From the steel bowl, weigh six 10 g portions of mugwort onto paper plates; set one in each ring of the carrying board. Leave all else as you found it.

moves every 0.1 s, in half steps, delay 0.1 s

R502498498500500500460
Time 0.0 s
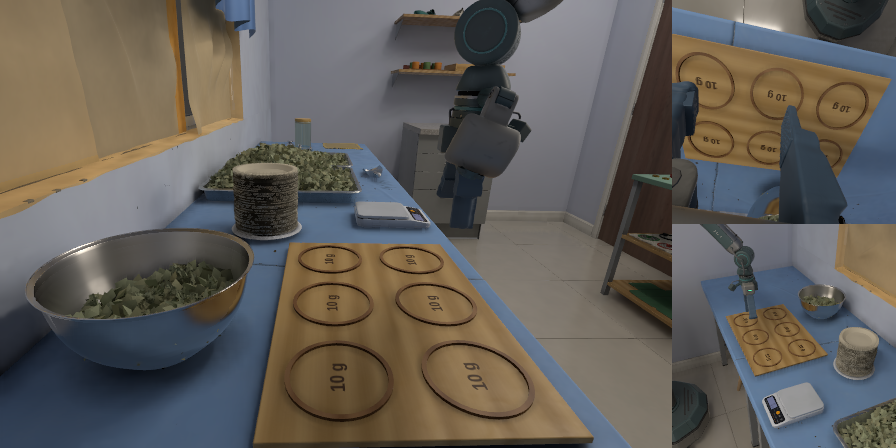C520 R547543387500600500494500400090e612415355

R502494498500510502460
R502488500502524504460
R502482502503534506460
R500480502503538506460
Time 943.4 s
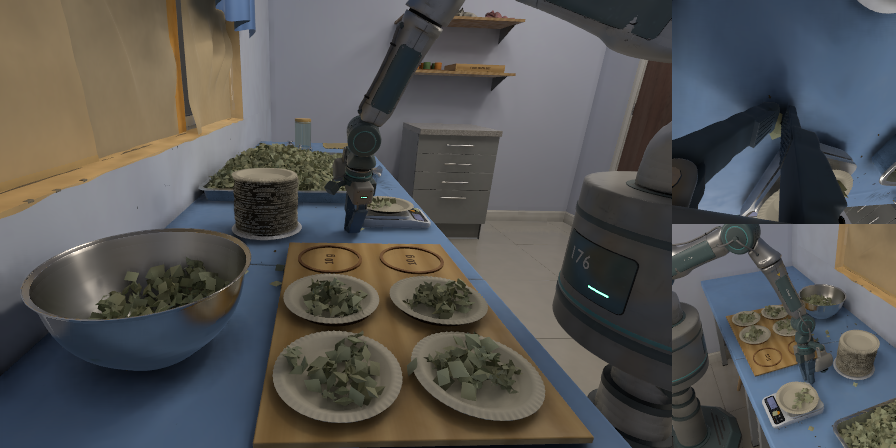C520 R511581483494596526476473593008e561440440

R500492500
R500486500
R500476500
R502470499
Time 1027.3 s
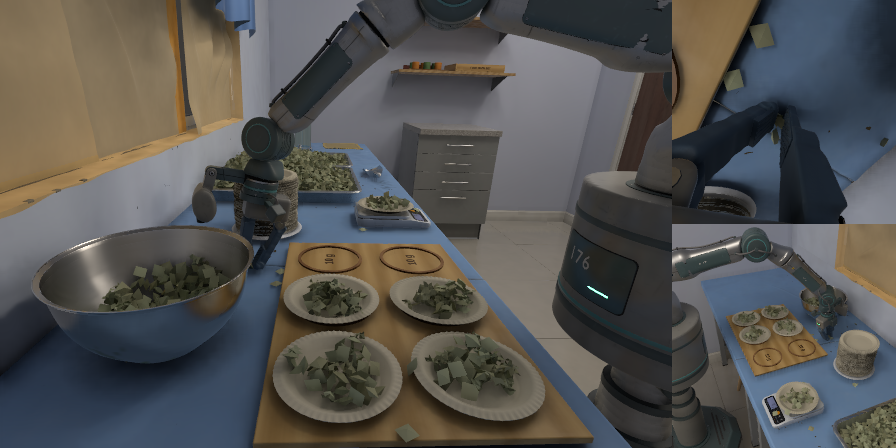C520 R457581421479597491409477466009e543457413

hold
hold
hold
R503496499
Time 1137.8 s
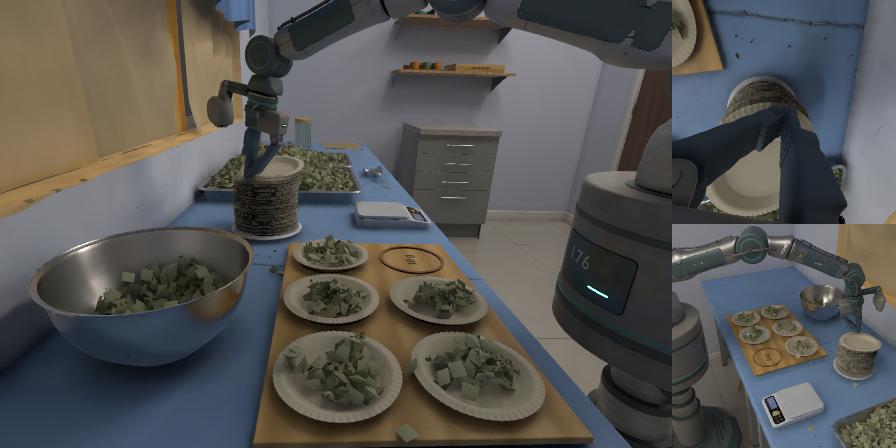C520 R451544465480598504408480534000e550453430

hold
hold
R502494493
R500490489
R499474492
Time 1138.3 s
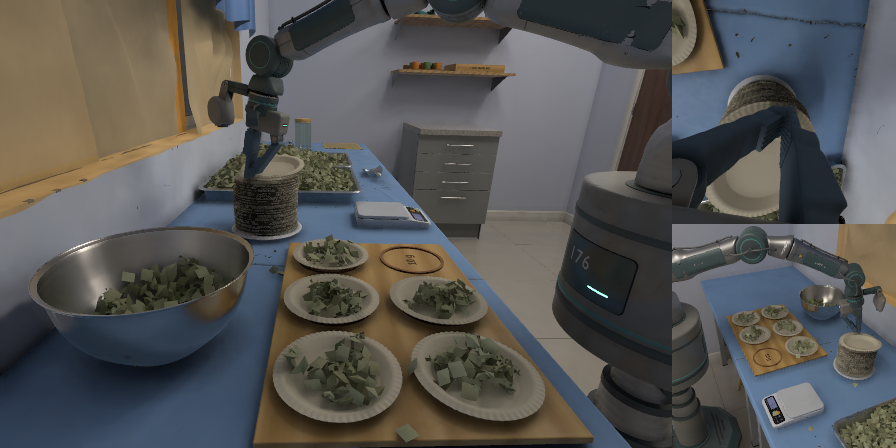C520 R451544465480598504408480534000e550453430

R501462496
R502466499
hold
hold
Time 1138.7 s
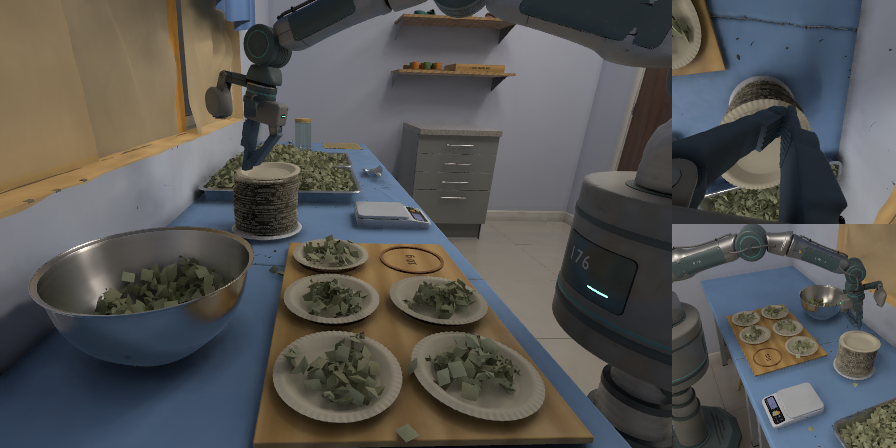C520 R451539464480598504408480534000e550450429

hold
R503496497
R506494500503500501500
R510490511517500505500
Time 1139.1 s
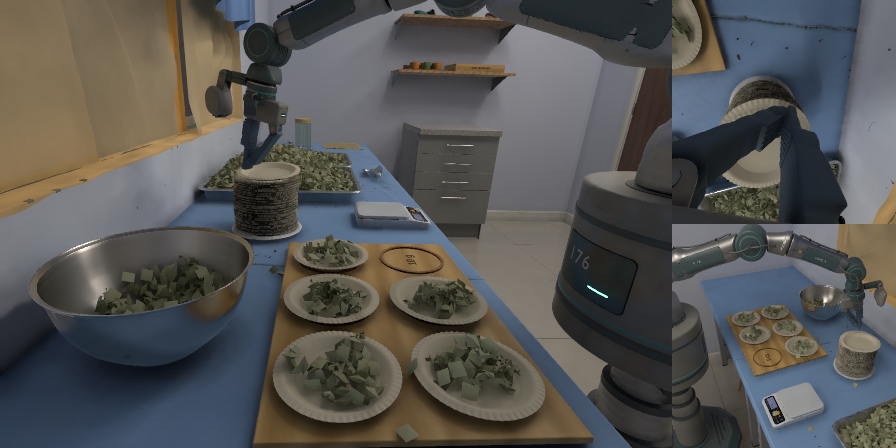C520 R451539464480598504408480534000e550450429

R520488525532500506500
R524484530539496509500
R522482530538492512500
R522482531533490516500
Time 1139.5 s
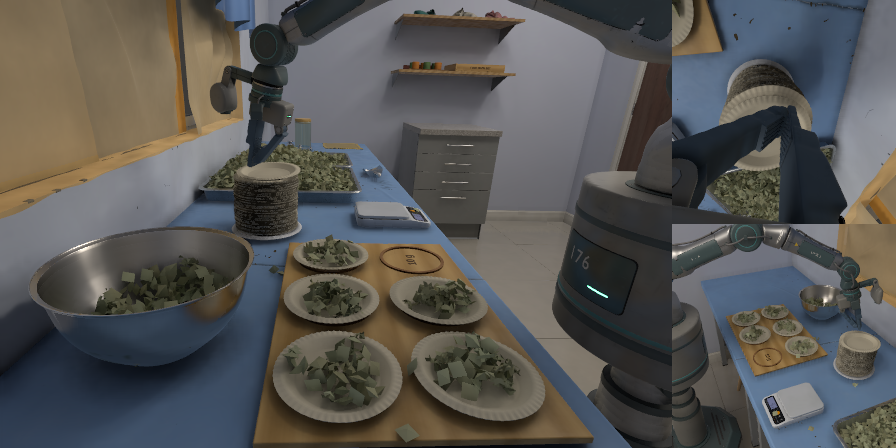C520 R454538469476595520409471529000e553441426

R520482529529488517500
R522482529525484517500
R521482527521482519500
R522484527516480520500
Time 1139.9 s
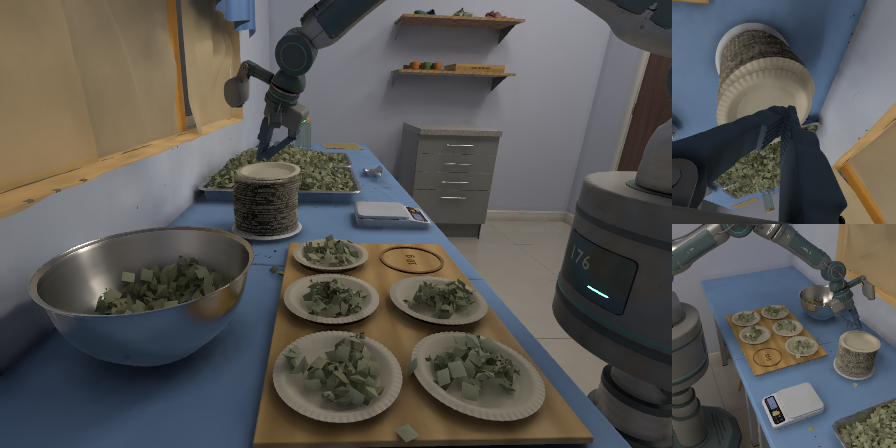C520 R457534475463586535411456513000e559430424

R521484523512478520500
R522484523507478521500
R522488524502478520500
R523492522498476521500
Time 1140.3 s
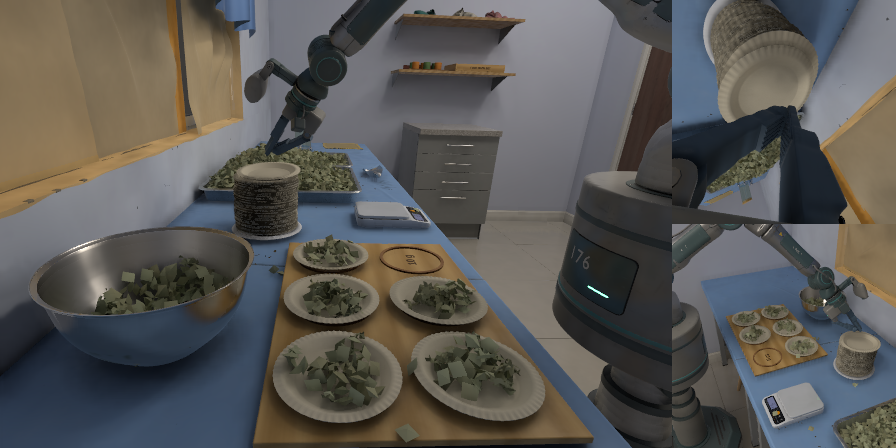C520 R461532480446576536418443496000e565424427

R522492521495476519510
R525494519492474519507
R526498518488474517509
R525502518485472517500
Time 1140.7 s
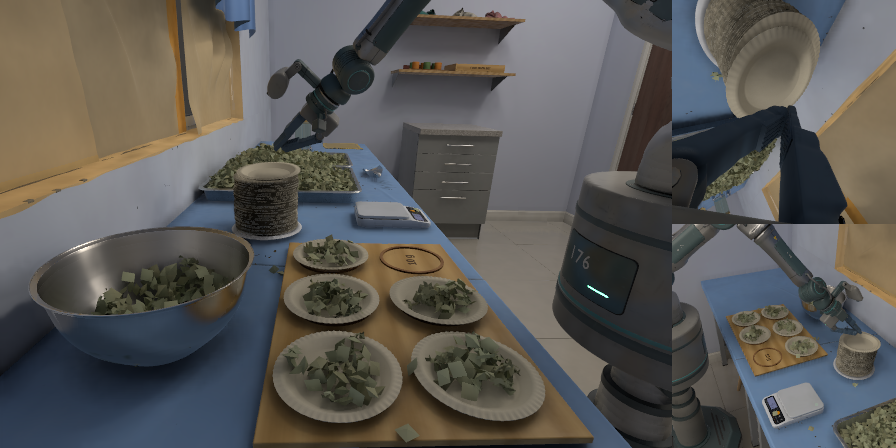C520 R465530485431569523428433485000e570422434

R522502517484472514500
R524502518484470514504
R525502518483468511507
R526502519483466510500
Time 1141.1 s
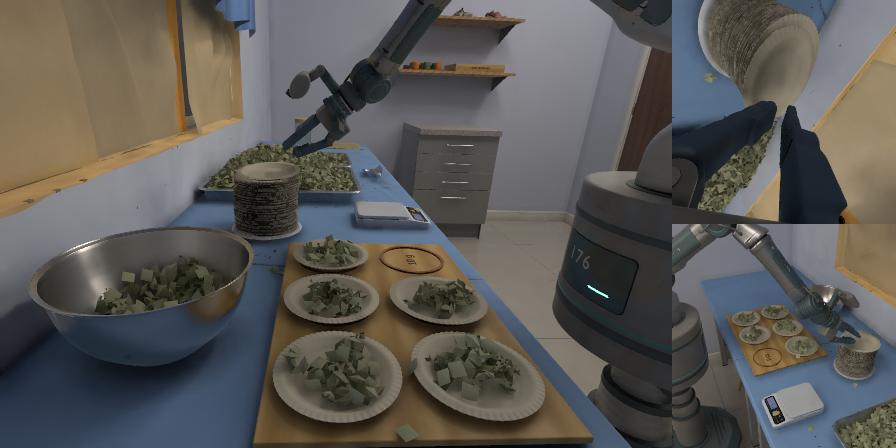C520 R469531488422563502438424479012e575425445

R525502518483466507504
R527504518483464502500
R527504516486462498503
R528504516489460496500
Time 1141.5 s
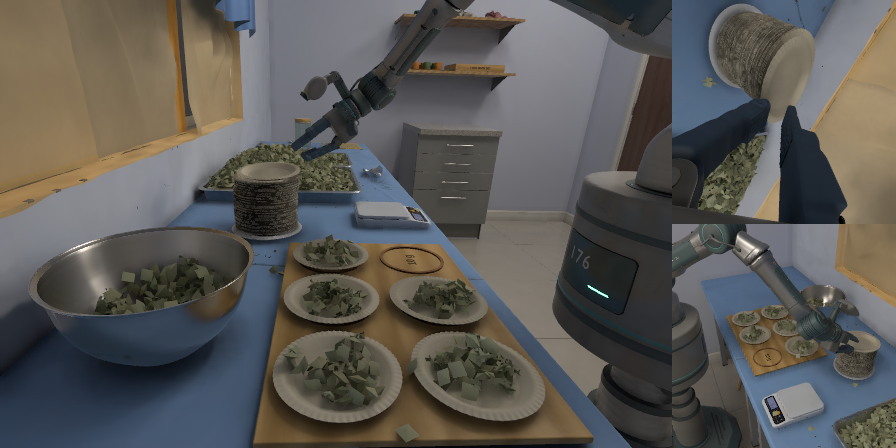C520 R474532492422558476447419475019e577434456

R529504514493462495500
R521502511496476496500
R511500502499490497500
R502496497
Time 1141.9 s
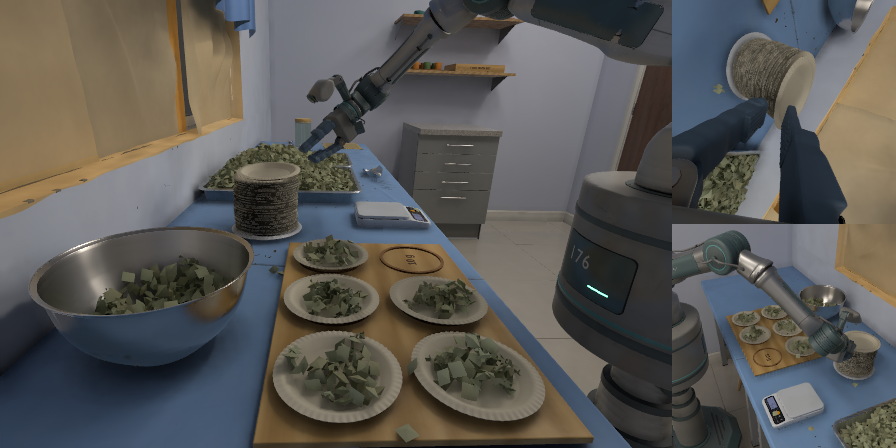C520 R479534496433559456451419468022e577446464

hold
hold
hold
hold
R501496498
